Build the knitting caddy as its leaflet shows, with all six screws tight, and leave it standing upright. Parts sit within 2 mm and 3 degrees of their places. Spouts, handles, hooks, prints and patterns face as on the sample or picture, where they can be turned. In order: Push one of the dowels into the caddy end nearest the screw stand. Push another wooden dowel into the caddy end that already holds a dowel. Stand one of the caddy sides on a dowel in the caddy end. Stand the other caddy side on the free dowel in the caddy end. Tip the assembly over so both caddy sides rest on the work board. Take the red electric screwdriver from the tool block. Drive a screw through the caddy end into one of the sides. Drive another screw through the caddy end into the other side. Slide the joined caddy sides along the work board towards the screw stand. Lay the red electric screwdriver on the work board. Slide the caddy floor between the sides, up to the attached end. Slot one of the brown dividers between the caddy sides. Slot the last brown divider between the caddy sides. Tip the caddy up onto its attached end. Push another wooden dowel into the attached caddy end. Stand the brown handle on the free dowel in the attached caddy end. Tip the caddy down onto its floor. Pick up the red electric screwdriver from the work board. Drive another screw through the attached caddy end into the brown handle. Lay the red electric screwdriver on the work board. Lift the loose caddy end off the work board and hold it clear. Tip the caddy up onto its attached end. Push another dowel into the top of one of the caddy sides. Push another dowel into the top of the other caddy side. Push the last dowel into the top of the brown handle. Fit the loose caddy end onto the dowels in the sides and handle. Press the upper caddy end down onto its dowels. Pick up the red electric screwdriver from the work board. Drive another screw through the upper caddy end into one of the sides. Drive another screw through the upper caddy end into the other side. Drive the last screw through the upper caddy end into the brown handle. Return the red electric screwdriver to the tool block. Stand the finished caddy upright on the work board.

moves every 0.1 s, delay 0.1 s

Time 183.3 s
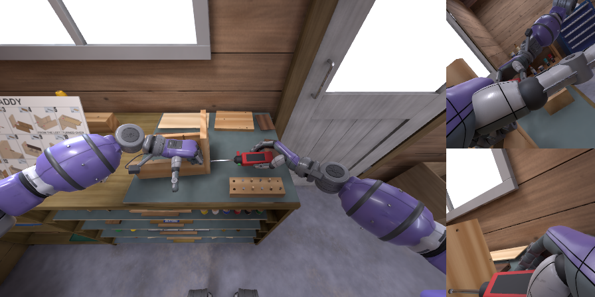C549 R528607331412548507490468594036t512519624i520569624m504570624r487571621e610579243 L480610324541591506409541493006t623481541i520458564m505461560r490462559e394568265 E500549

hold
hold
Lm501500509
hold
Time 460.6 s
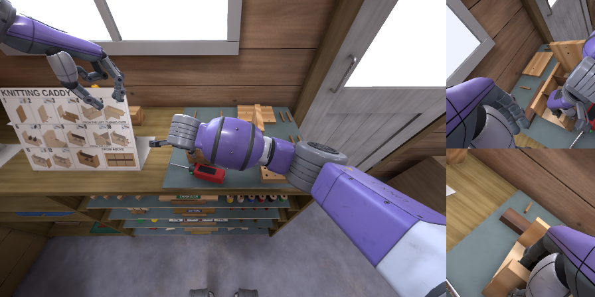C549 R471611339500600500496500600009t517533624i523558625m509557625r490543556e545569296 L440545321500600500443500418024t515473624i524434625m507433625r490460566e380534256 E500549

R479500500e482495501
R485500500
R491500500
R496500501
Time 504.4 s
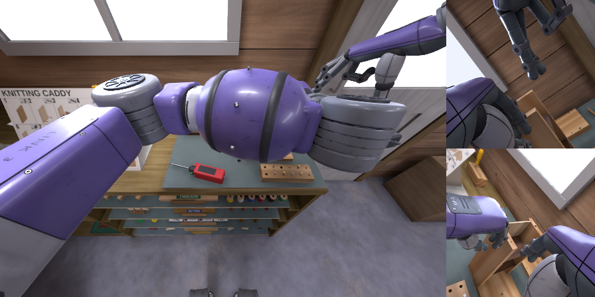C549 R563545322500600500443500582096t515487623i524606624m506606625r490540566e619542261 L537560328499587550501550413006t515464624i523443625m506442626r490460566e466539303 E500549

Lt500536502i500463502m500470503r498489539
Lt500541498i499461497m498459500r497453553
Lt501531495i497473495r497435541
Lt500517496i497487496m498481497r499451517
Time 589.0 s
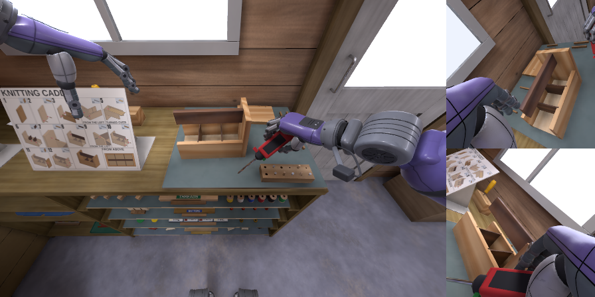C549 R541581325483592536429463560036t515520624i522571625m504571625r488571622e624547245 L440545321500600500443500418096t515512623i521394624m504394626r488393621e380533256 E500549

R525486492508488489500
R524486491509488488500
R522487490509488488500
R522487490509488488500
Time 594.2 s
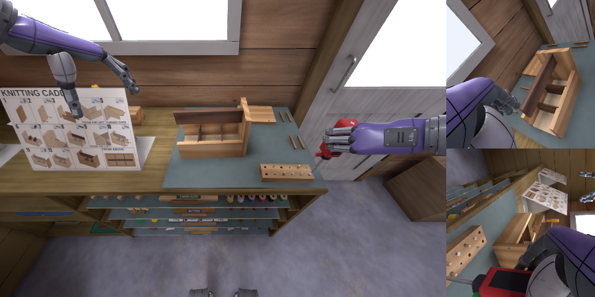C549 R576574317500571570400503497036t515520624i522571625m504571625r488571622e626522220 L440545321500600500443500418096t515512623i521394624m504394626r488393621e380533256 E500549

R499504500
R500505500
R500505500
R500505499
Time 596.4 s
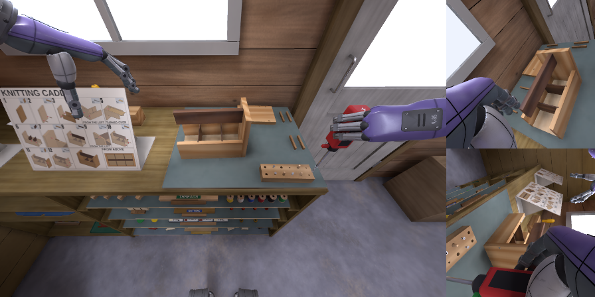C549 R575564317500571570400503497036t515520624i522571625m504571625r488571622e626521219 L440545321500600500443500418096t515512623i521394624m504394626r488393621e380533256 E500549

Rt501538486i498478494r501493498
hold
hold
hold
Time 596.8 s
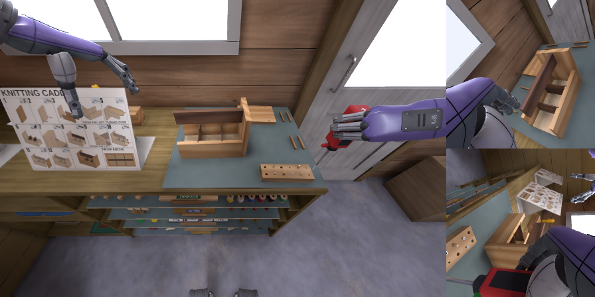C549 R575565317500571570400503497036t515520624i520571626m504571625r488571622e626521219 L440545321500600500443500418096t515512623i521394624m504394626r488393621e380533256 E500549

hold
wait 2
Lt515501500i500504501m500508500r500507501
Lt517501499i500510502m500516501r499516503
Lt517501499i501516504m499516501r498516503
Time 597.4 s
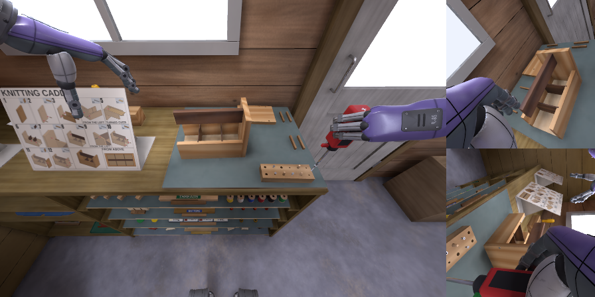C549 R575565317500571570400503497036t515520624i520571626m504571625r488571622e626521219 L440545321500600500443500418096t522513623i521396625m504398626r488397622e380533256 E500549

Lt516500498i503516503m499515500r496516501
Lt512500498i503516502m500516498r498516500
Lt515500497i502517501m501515498r499516499
Lt515500496i501516500m501515497r501515498
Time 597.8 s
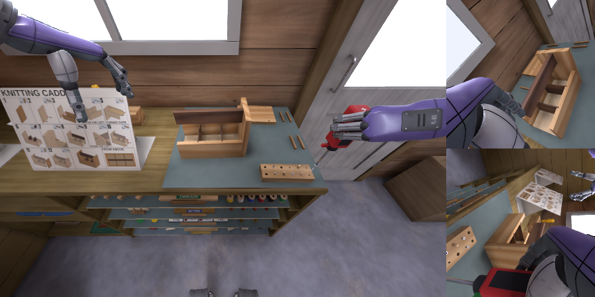C549 R575565317500571570400503497036t515520624i520571626m504571625r488571622e626521219 L440545321500600500443500418080t541513621i524416628m503419625r484418624e380533256 E500549

Lt515500496i499516499m501515496r502515497
Lt516499495i498516498m501514495r502515496
Lt516499493i498516496m501514494r502514495
Lt516498492i498515495m500513493r502514494
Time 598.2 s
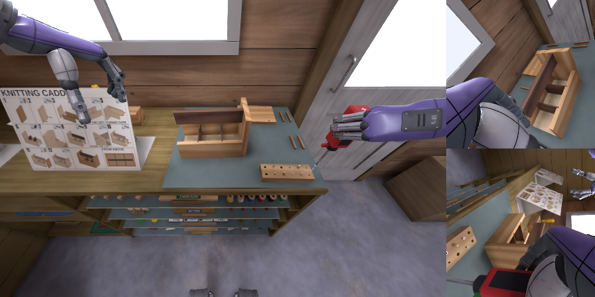C549 R575565317500571570400503497036t515520624i520571626m504571625r488571622e626521219 L440545321500600500443500418060t561513615i523437627m505438620r486437620e380533256 E500549

Lt515498492i498515494m500512492r502513493
R500500500500500501500 L501500500t513498492i498514493m500512491r502513493
R500499502499501502500 L506502503501502499500t512498493i498512494m500511491r502512492
R501499505498503504500 L512506508502505498500t511497492i499508494m500510490r502511491
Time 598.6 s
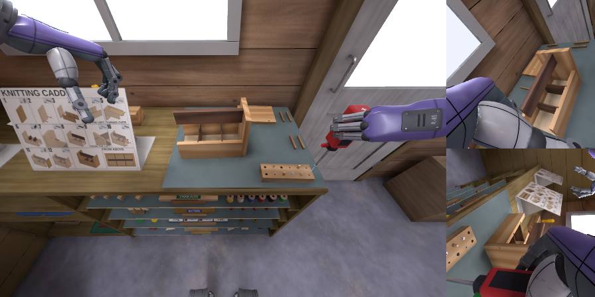C549 R575565317499571570400502497036t515520624i520571626m504571625r488571622e626521219 L440545321500600500442500418041t579510605i520456619m505453610r489454612e380533256 E500549

R502499510495505507500 L522511514503509497500t511496492i500505495m500509490r502510491
R502499513493507509500 L531514520504513496500t511496491i500503496m500508489r502509490
R503498516491508511500 L538516524504515494500t508497493i500503496m500508489r501509490
R503498516491509512500t500538486m501489496r500494498 L539517524504515494500t509497492i500503496m500507489r501508489
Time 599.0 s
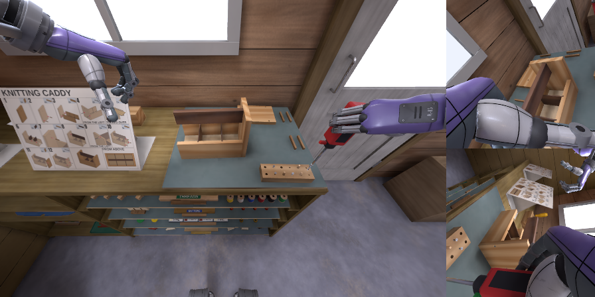C549 R576565321497577564401492505036t515520624i520571626m504571625r488571622e627524224 L451550328506600504431507428027t593506595i520463613m505465597r491467600e385537265 E500549

R502499516490510512500 L540519524505516494500t509496491i499503496m501506489r500507489
R502499516491509512500 L540518525506516493500t508496491i499503496m501504490r500506489
R503498516491509512500 L540518525505516493500t509494489i499502496m500502492r500504491
R503498516491509512500 L540518525505516494500t509495488i500502496m500500494r500502493
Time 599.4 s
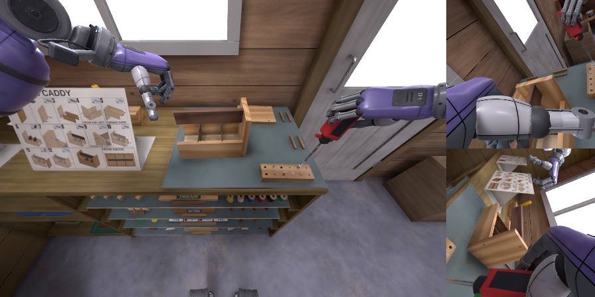C549 R577565328490584553405476521036t514520624i520571626m505571625r488571621e627530231 L469557339517598508417518447017t604501584i519467608m506472584r492476586e395546277 E500549

R503498517491510512500 L540518525505516494500t507496489i500502496m500499495r500500494
R503499517491510512500 L540518525505516493500t507495488i500501496m500498496r500499495
R503499516491509512500 L540517525506516493500t507494488i500501496m500498496r500499496e537513524
R503499516491509512500 L540518525506515494500t505495490i500501496m500498496r500498496
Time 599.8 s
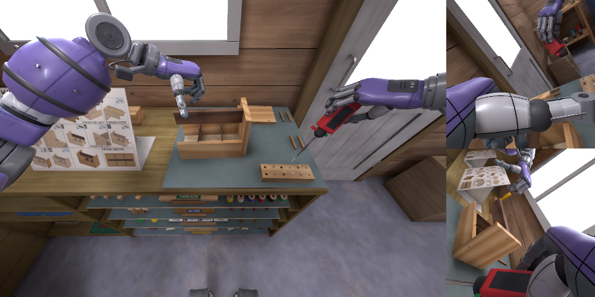C549 R578565335481589542415464539036t514520624i520571626m505571625r488571621e626535238 L487565350528596509409530470010t613495569i519469602m506470577r492476578e410553289 E500549

R504500516491509512500 L539519525505515494500t505494488i500501496m500498496r500498496
R504501516491509512500 L538521523505514494500t505493487i500501495m500498496r500498496
R504504516491510512500i500479493r501495499 L534524519504511496500t504494488i500501496m500497497r500498496
R503506516490510512500 L528527513503508498500t504494487i500501495m500497496r500498496
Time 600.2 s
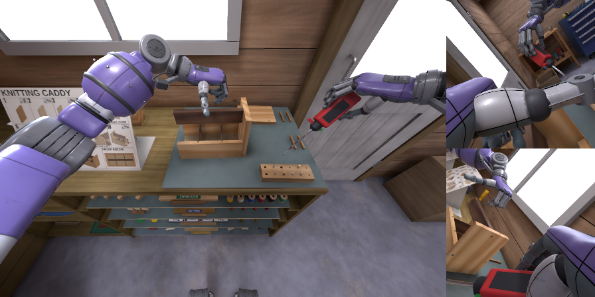C549 R579565342470590533429456555036t514520624i520571626m505571625r488571621e625539244 L504573361538592508408539493003t620487554i519470597m506468572r492474573e430556297 E500549

R503508516490509512500 L519524507502504499500t502495490i500500496m500497497r500498496
R503509516491509512500e496506513 L511518503501501499500i500500496m500497497r500498496
R503509515491510512500 L503508501i500500496m500497497r500498496
R503508516491510512500 L500504500i500499496m500497497r500498496
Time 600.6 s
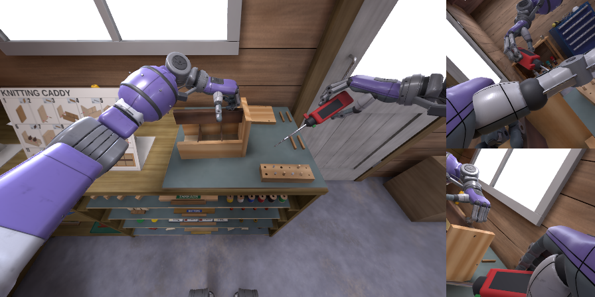C549 R580569348458587524446454571036t513520624i520571625m505571625r488572622e623543249 L511582363541591508409541499000t623481542i519471589m506464568r491471568e437558298 E500549

R504510516491509512500 Li500499496m500497497r499497497
R504510516491509512500 L499502500i500499496r499497497
R503510516491509512500 Li500499496r499497497
R503510516490510512500t503538486 Li500499495m500499499r500497497
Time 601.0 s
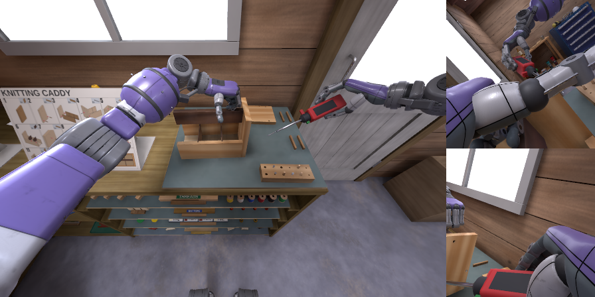C549 R581573355446582519465457583036t513520624i520571625m505571625r488572622e621547255 L511583363541591508409541499001t623481542i519470585m505460565r491468563e437559298 E500549

R503510515490510511500 Li500500495r500497497
R503509515491509511500 Li500500495r500497497
R502509515492509511500 Li500499495r500497498
R498508513492508510500 Li500498496
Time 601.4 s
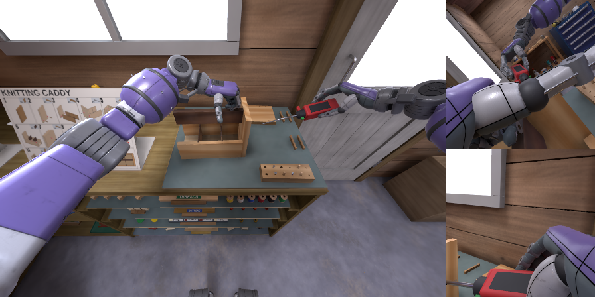C549 R581577362435574516484466592036t513520624i520571625m505571625r488572622e618550259 L511583363541591508409541498002t623481542i519469578m505459564r490464559e437559298 E500549

R492506508494506508500t504538486 Li500498497
R487503505497504505500 Li501498497
R487501502 Li501498497
R490500500 Li501498497
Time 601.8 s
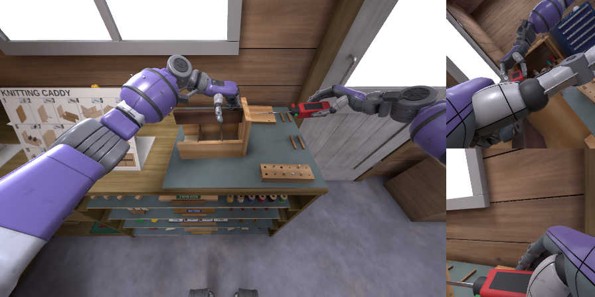C549 R577580365429568516494472596036t513520624i520571625m505571625r488572622e616552261 L511583364541591508409541498003t623481542i519467574m505459564r491462559e437559298 E500549

R495499499 Li500498497
R498499499 Li500498497
Rt505538486 Li500498497
Li500497497
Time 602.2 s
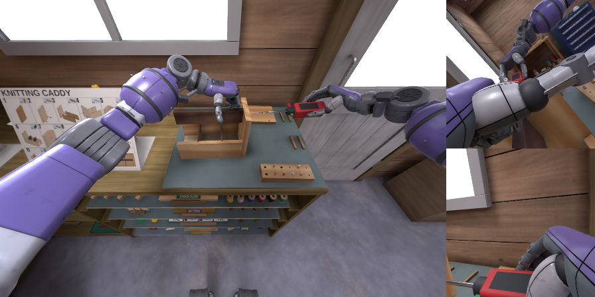C549 R575580365429568516494471596036t514520624i520571625m505571625r488572622e617552261 L511583364541591508409541498005t623481542i520464570m505459564r491462559e437559298 E500549

R500499500499500500500 Li500497497
R497500499498500501500 L501501500i500497497
R493500499498500502500 L502503500i501497497
R491500499498500503500 L503506500i501497497
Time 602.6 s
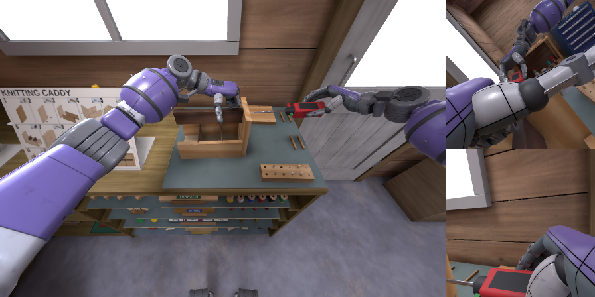C549 R574580365428568515494473596036t515520624i520571625m505571625r488571621e616552261 L511583364541591508409541498006t623481542i520460566m505459564r491462559e437559298 E500549

R492499499498500503500 L504507500
R495499499 L504508499
L503508499
L501509499
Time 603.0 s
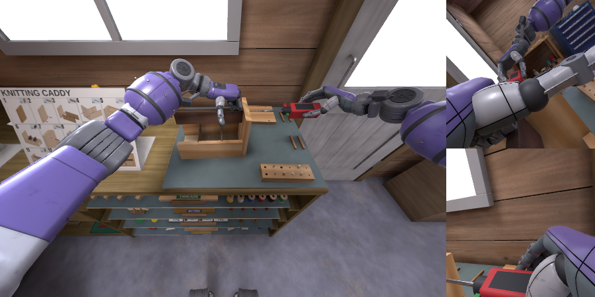C549 R571580364426566513495475597036t515520624i520571625m505571625r488571621e616552261 L513586364541591508409541498008t623481542i521458563m505459564r491462559e438560298 E500549

L500511499i499501502m500501501
L500511500i499502503m500501502
L500512500i499502504m500502503
Li500501505m500502504
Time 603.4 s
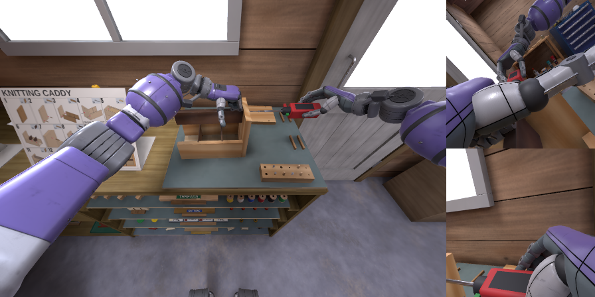C549 R571580365426566513495475597036t515520624i520571625m505571625r488571621e616552262 L513586364541591508409541499007t623481542i520458562m505460562r491462559e439560298 E500549

Li500501506m501502505
Li501500507m501501506
Li501500507m501500506
Li501499507m501499505
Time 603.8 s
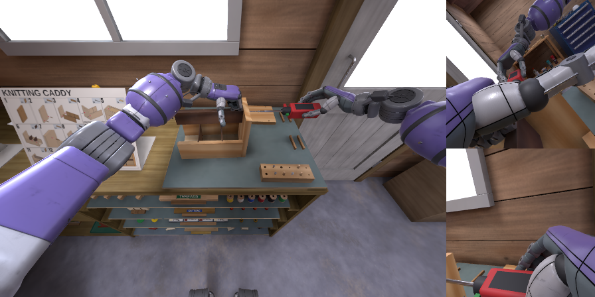C549 R571580365426566513495475597036t515520624i520571625m505571625r488571621e616552262 L513586364541591509409541499006t623481542i521459563m506461564r491462559e439560298 E500549

L501514499m500498503
R501500502 Li500500505m500498501
R502500502 L502514499m499498500
Lm499499498
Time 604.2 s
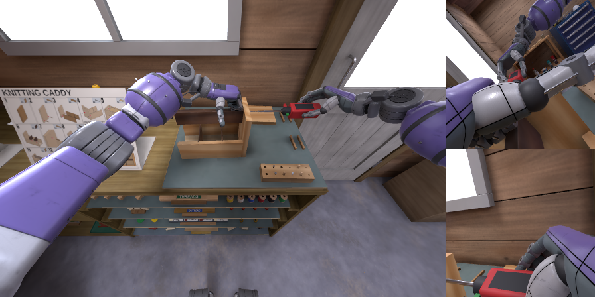C549 R571580365426566513495475597036t515520624i520571625m505571625r488571621e616552262 L513586364541591509409541499008t623481542i522458564m506459565r491462559e439560298 E500549

Lm499501497
Lm499503497
Li500500504m500502499
R500500502 Lm501501501
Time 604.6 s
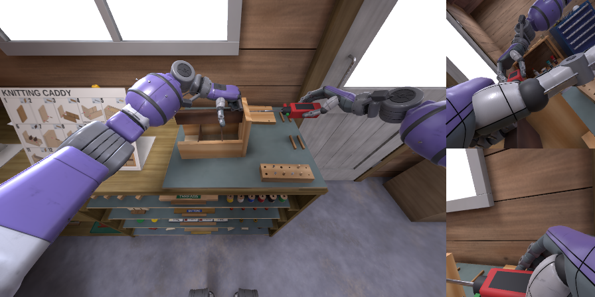C549 R572580365426566513495475597036t515520624i520571625m505571625r488571621e616552262 L513586364541591508409541499007t623481542i522458563m505460562r491462559e439560298 E500549

R499501501 Lm501499502
R498502501
Lm501499503
Li500500503m501499504
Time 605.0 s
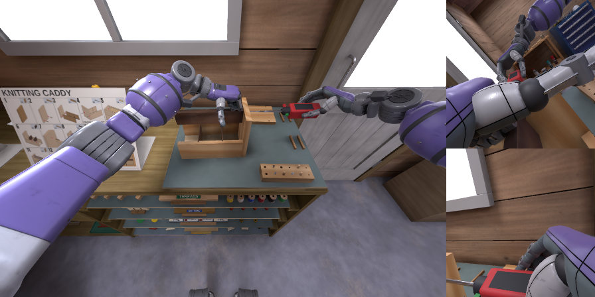C549 R571580365426566513495475597036t515520624i520571625m505571625r488571621e616552262 L513586364541591508409541499008t623481542i522457562m505460563r491462559e439560298 E500549

Lm500499504
Lm500499505
Lm500500505
R500500500 Lm500501504
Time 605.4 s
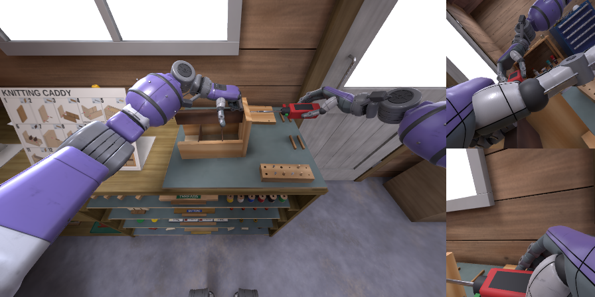C549 R571580365426566513495475597036t515520624i520571625m505571625r488571621e616552262 L513586364541591508409541499009t623481542i522456562m505459564r491462559e439560298 E500549

R499500500 L500513501m500502503
R498500501 Lm500503502
R498500502 Lm500503500
R498500502e501496500 Lm500503499
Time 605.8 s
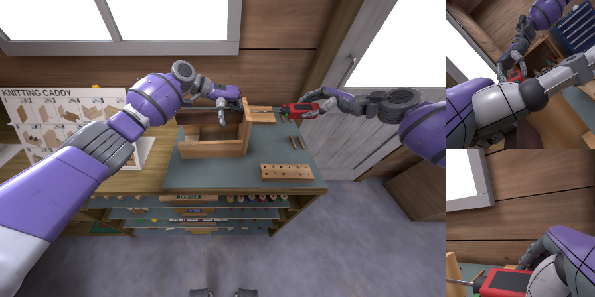C549 R570580365426566513495475597036t515520624i520571625m505571625r488571621e616552262 L513586364541591509409541499008t623481542i522457562m505460565r491462559e439560299 E500549

R499500501 Lm500502499
Rt504539486m500490497r499495499 L499512500m501501498
Li500501503m501499499
Lm501497500
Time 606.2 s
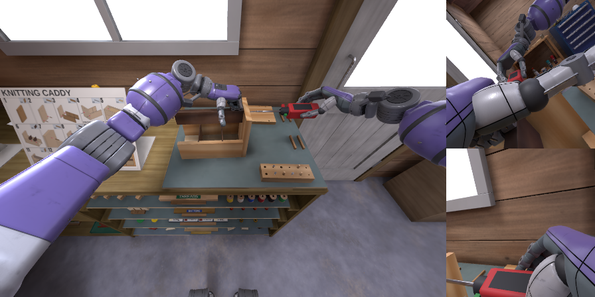C549 R570580365426566513495475597036t515520624i520571625m504571625r487571621e616551262 L513586364540591508409541499007t623481542i522456562m505462563r491462559e439560299 E500549

Lm501496501
Lm501496503
Lm500497504
R499501501 Li500500502m499500504
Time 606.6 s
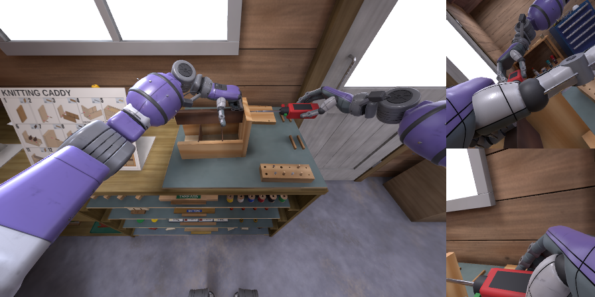C549 R570580364426566513495475597036t515520624i520571625m504571625r487571621e616551262 L513586364541591508409541499010t623481542i522456562m506457563r491462559e439560299 E500549

Lm498502504
Lm498504501
Lm498505499
Lm499506497
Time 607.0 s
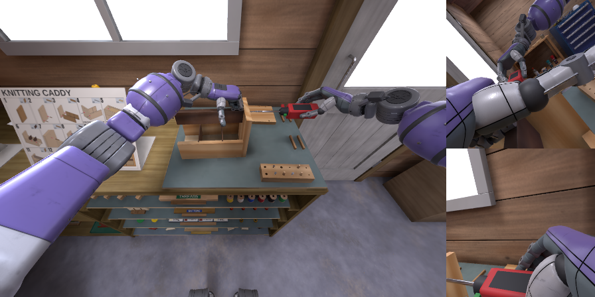C549 R569580364426566513495475597036t515520624i520571625m504571625r487571621e616551262 L513586364541591508409541498009t623481542i522455561m504459565r491462559e439560298 E500549

Lm501505496
Lm504502496
R499500501 Lm504498498
R498500501 Lm503494501
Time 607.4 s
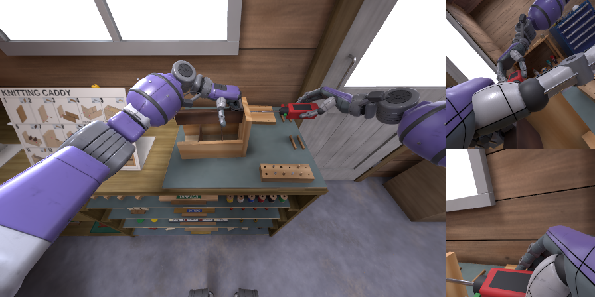C549 R569580364426566513495475597036t515520624i520571625m504571625r487571621e616551262 L513586364541591508409541499007t623481542i522455561m506464561r490462559e439560298 E500549

R496499500 Lm502494503
R495499500 Lm500494503
R495500501 Li500501502m498497505
R495500501 Lm497500507
